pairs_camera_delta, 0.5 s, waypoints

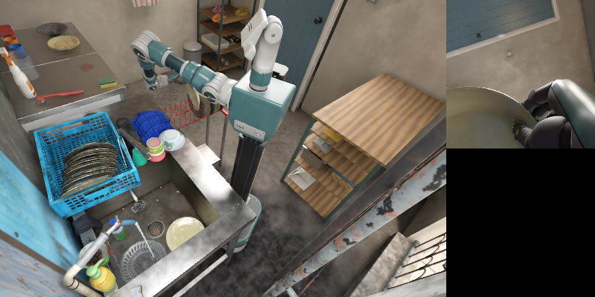R -202 -387 1377, 77 37 52, 44 -90 -1, 0, tips 17 55 120, 21 69 124, 4 64 124, -12 63 121, -28 67 109. Base. Camera 1251, 9 -66 -75

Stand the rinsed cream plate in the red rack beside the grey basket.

position x=-16 y=-60 z=+57 rotation rx=+1.7 ry=-7.9 rz=-9.4 thumb thumb_x=+0 thumb_y=+14 thumb_z=-8 index index_x=+0 index_y=-14 index_z=-4 middle middle_x=+0 middle_y=-5 middle_z=-2 ring ring_x=+0 ring_y=-1 ring_z=+0 little little_x=+0 little_y=+0 little_z=+0 | base forward=+0 left=+0 turn_left=+0.0
